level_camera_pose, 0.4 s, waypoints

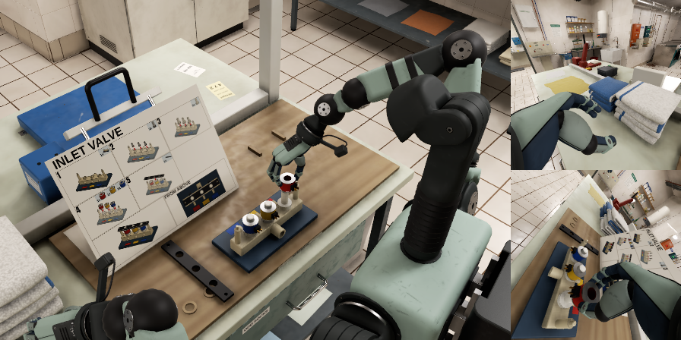R 77 909 948, -1 100 1, -95 -1 -30, 29, tips 13 17 104, 20 59 105, 5 59 105, -9 36 47. L -322 792 494, -32 71 62, 89 0 46, 44, tips 13 -11 104, 19 -67 105, 5 -68 105, -8 -33 56. Camera 1060, 0 68 73, 100 0 0
R519727487499600501405499470029t500500500i500500500m500500500r500500500 L420698374468571562589500546044t500500500i500500500m500500500r500500500

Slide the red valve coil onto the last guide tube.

R519729487500600501405500469014t502514497i499493498m500493498r500499501
